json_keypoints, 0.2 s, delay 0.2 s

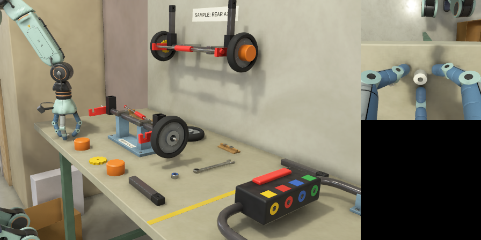R 293 -146 15, 0 -1 -100, 50 87 -1, 42, tips 0 -29 147, 25 14 146, -25 15 146. Base. Camera -109 -1444 422, 58 77 -25, 80 -60 2
{"arm": {"points": [292.8, -145.0, 134.5, 277.4, -172.9, 14.8, 308.0, -119.2, 14.3], "thumb": [0.0, -29.0, 146.7], "index": [24.6, 14.4, 146.1], "middle": [-25.2, 14.7, 146.1]}, "base": [0.0, 0.0, 0.000]}

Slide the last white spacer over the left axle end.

{"arm": {"points": [292.6, -145.0, 133.8, 280.2, -167.6, 14.0, 304.8, -124.5, 13.6], "thumb": [0.0, -20.6, 146.8], "index": [19.0, 10.9, 146.8], "middle": [-18.9, 10.8, 146.8]}, "base": [-0.2, -0.2, 0.000]}
